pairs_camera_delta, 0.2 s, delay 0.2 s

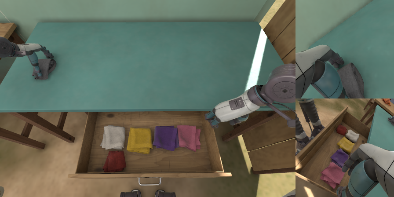R 306 97 582, 25 48 84, -97 12 22, 43, tips 21 26 153, 30 90 154, 6 90 154. L -580 -192 818, 0 52 85, -3 85 -52, 119, tips 22 14 152, 30 -130 153, 6 -130 154. Base. Head 0 60. Camera 1440, 0 -50 -87

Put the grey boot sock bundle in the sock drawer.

R: position x=+0 y=+0 z=+0 grip=-1 thumb thumb_x=+0 thumb_y=-1 thumb_z=+0 index index_x=+0 index_y=+0 index_z=+0 | L: position x=+0 y=+0 z=-1 grip=-12 thumb thumb_x=+0 thumb_y=-8 thumb_z=+1 index index_x=+0 index_y=+12 index_z=+1 middle middle_x=+0 middle_y=+9 middle_z=+0 | base forward=+0 left=+0 turn_left=+0.0 | head pan=+0.0 tilt=+0.2
